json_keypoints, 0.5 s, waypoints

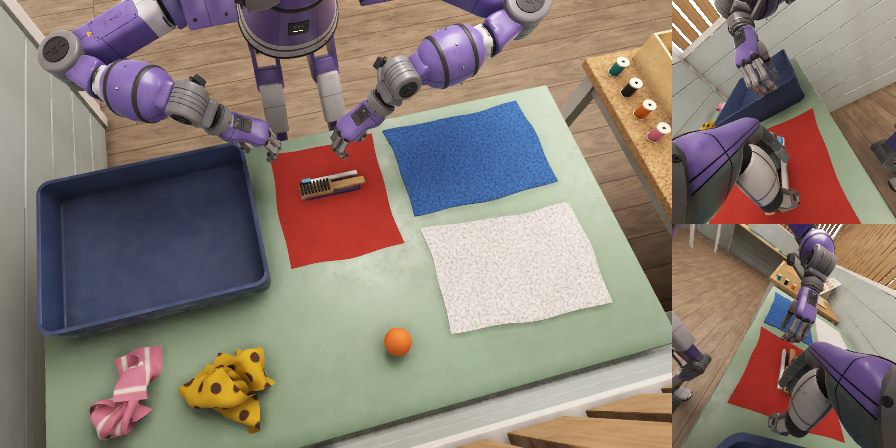R 320 -164 128, 0 0 -100, 23 97 0, 38, tips 15 21 124, 21 73 125, 4 74 125, -13 74 122. L 332 59 86, 0 0 -100, -23 97 0, 38, tips 15 -20 125, 21 -74 125, 4 -74 126, -13 -74 121. Base. Camera 899 -129 1040, -36 10 -93, 25 97 1
{"right": {"points": [320.0, -164.3, 247.8, 313.1, -191.9, 127.7, 326.7, -135.7, 127.9], "thumb": [15.2, 20.5, 124.2], "index": [20.9, 73.2, 125.2], "middle": [3.8, 73.6, 125.3], "ring": [-12.6, 73.7, 122.0]}, "left": {"points": [332.0, 59.4, 206.3, 325.0, 87.4, 86.3, 338.4, 30.5, 86.4], "thumb": [15.1, -20.3, 124.7], "index": [21.0, -73.8, 124.9], "middle": [4.1, -73.6, 125.7], "ring": [-12.8, -74.4, 121.5]}, "base": [0.0, 0.0, 0.000]}

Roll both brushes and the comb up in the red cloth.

{"right": {"points": [291.0, -115.7, 190.4, 290.2, -144.2, 70.4, 291.5, -86.4, 70.5], "thumb": [15.3, 20.5, 124.3]}, "left": {"points": [294.7, 95.3, 175.8, 293.9, 124.4, 55.8, 295.1, 65.7, 55.9], "thumb": [15.5, -19.6, 124.8], "index": [21.0, -73.9, 124.9], "middle": [4.1, -73.8, 125.8], "ring": [-12.8, -74.3, 121.5]}, "base": [0.0, 0.2, 0.000]}
